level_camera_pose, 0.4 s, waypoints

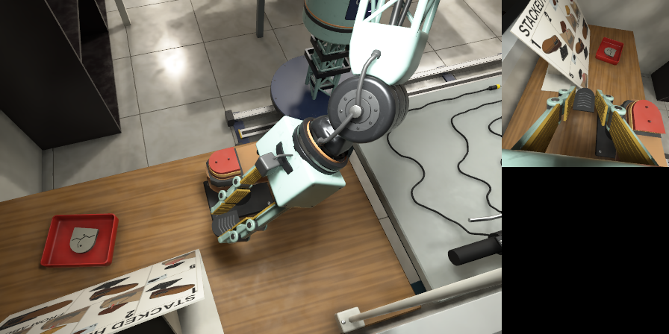R -40 616 219, -58 79 -18, -29 1 96, 47. Camera 1555, 1 88 48, 100 -1 0
R490654305442579482471501596047

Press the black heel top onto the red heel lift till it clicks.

R489635319442579483472500596038
